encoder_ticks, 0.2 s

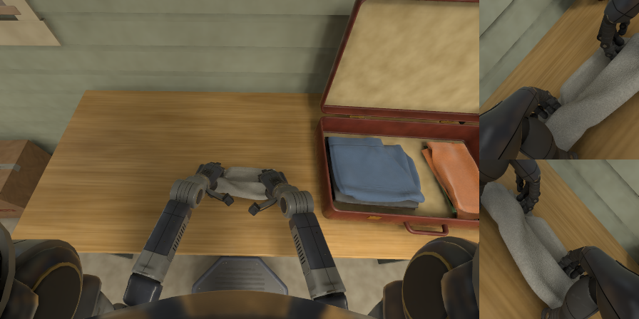R joints 21 -15 -30 93 0 -40 -13, 398 -88 817, 6 0 -100, 95 31 6, 66, tips 15 7 125, 21 89 126, 4 89 125, -12 87 121, -27 86 110. L joints 2 -9 -16 91 -1 -42 -4, 421 92 819, 6 0 -100, -95 30 -6, 72, tips 15 -3 125, 21 -90 125, 4 -90 125, -13 -88 122, -27 -91 109. Torso joints 716. Base. Head 1 60. Camera 99 1 1560, 50 1 -87, 2 -100 0
2283,1873,1709,3107,2047,1594,1900,66,15,7,125,21,89,126,4,89,125,-12,87,121,-27,86,110,2068,1944,1867,3079,2038,1575,2002,72,15,-3,125,21,-90,125,4,-90,125,-13,-88,122,-27,-91,109,716,0,0,2048,2060,2731

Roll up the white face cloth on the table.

2282,1867,1712,3111,2046,1599,1896,49,16,22,124,21,82,126,4,85,125,-12,84,122,-27,87,109,2067,1932,1867,3087,2033,1582,2002,65,15,-6,125,21,-85,125,4,-85,125,-13,-84,122,-27,-86,109,716,0,0,2048,2061,2730
